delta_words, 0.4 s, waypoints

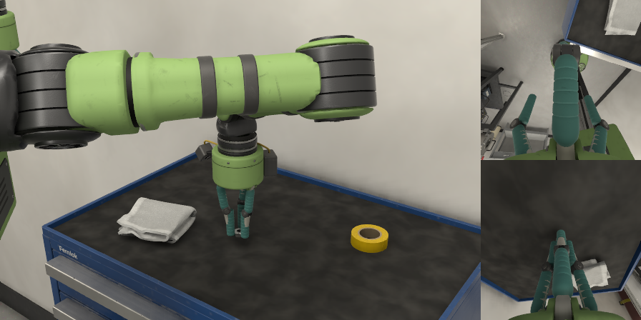R -12 524 896, 0 100 0, -32 0 -95, 15. L -393 310 937, 0 100 0, 99 0 13, 102. Camera 1517, -1 41 91, 100 2 0

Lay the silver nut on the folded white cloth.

R left 70 up 40 away 30 tipaway 0 close 15 L right 0
